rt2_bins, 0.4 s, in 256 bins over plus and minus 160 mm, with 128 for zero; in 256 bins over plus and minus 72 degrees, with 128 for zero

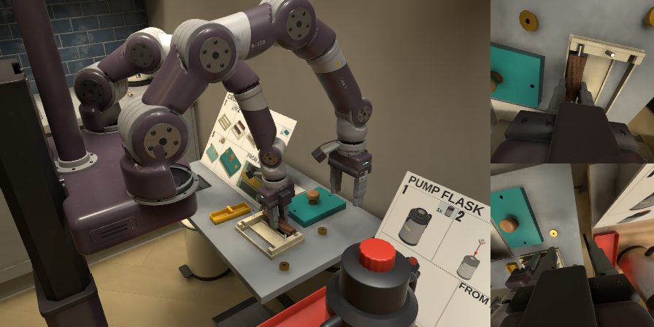R 510 -227 164, 1 0 -100, 2 -100 0, 64. L 409 -76 36, 7 -1 -100, -100 -7 -7, 26. Base. Camera -107 -775 673, 45 76 -46, 85 -53 -5

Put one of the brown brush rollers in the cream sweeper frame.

0 128 128 128 128 128 128 81 128 128 126 127 128 127 208 128 128 128
